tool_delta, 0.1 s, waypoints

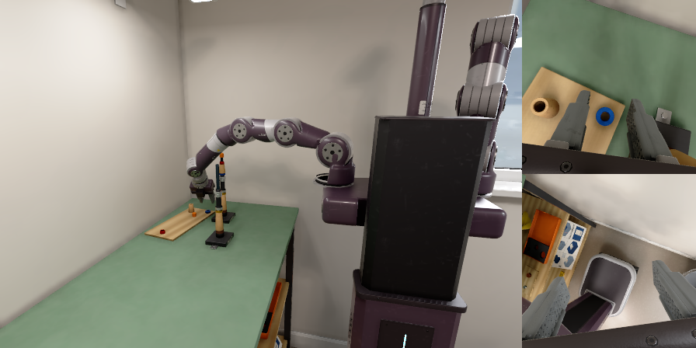R 658 216 997, -30 90 32, 93 20 32, 94. L -245 432 1195, 8 81 58, 99 0 -12, 43. Base. Camera 504, 0 25 97, 100 0 0

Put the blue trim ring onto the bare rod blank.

R500500500500500500500 L485500523500500499500 B501500500
